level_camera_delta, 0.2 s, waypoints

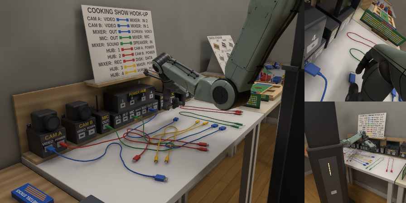R 89 367 1143, -9 100 -2, 66 7 74, 15, tips 22 32 128, 23 80 130, 8 52 89, -13 48 80. Base. Camera 426, 0 27 96, 100 1 0

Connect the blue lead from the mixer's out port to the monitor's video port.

R507502499514561510501t500500500i500500500m500501499r500500499 B500500500
